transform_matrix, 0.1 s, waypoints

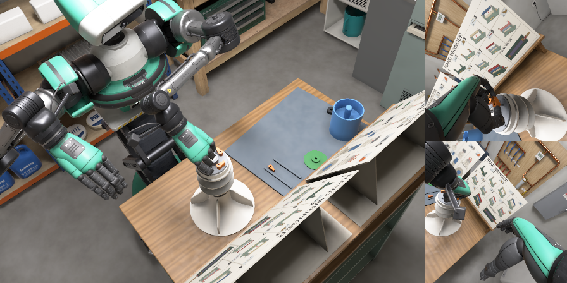R 472 -281 1275, 0 0 -100, 94 34 0, 96, tips 15 -12 123, 21 106 124, 4 106 125, -13 107 122, -28 104 102. L 533 -48 1145, 1 27 -96, -100 3 0, 12, tips 17 -28 106, 17 -65 108, 6 -45 63, -10 -43 56, -22 -42 50. Base. Camera 1040 -304 1964, -53 31 -79, 63 77 -12
right matrix: -0.343 0.939 -0.004 0.472 0.939 0.343 -0.002 -0.281 -0.001 -0.004 -1.000 1.275; gripper: 0.096; thumb: 0.015 -0.012 0.123; index: 0.021 0.106 0.124; middle: 0.004 0.106 0.125; ring: -0.013 0.107 0.122; little: -0.028 0.104 0.102
left matrix: -0.027 -1.000 0.009 0.533 -0.962 0.028 0.270 -0.048 -0.270 -0.001 -0.963 1.145; gripper: 0.012; thumb: 0.017 -0.028 0.106; index: 0.017 -0.065 0.108; middle: 0.006 -0.045 0.063; ring: -0.010 -0.043 0.056; little: -0.022 -0.042 0.050
base: 0.000 0.000 0.000

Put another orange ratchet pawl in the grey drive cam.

right matrix: -0.335 0.942 -0.004 0.472 0.942 0.335 -0.002 -0.280 -0.001 -0.004 -1.000 1.275
left matrix: -0.002 -0.999 0.034 0.532 -0.968 0.010 0.251 -0.048 -0.251 -0.032 -0.967 1.142; gripper: 0.000; thumb: 0.017 -0.033 0.104; index: 0.019 -0.056 0.105; middle: 0.007 -0.044 0.064; ring: -0.010 -0.044 0.055; little: -0.021 -0.041 0.051
